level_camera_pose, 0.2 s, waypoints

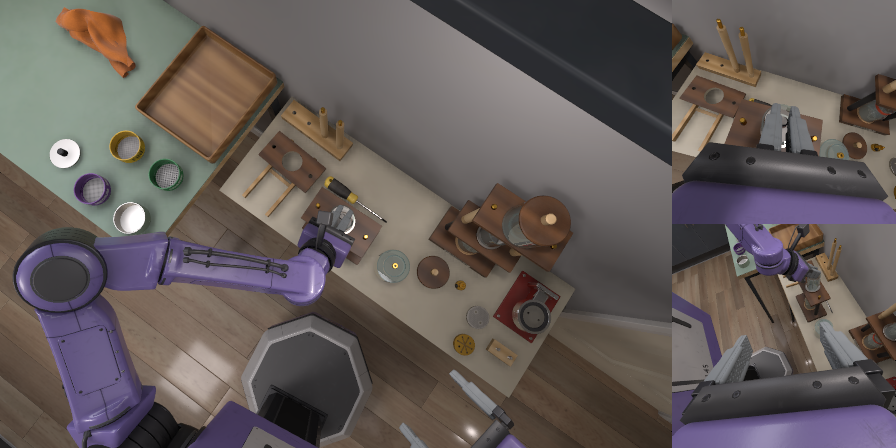R 144 580 -185, -52 67 53, 72 2 69, 94. L 17 799 132, 35 66 66, 88 0 -47, 12. Base. Camera 1794, 0 99 14, 100 0 0
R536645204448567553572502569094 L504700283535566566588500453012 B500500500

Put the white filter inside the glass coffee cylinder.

L504700283535566566588500453024
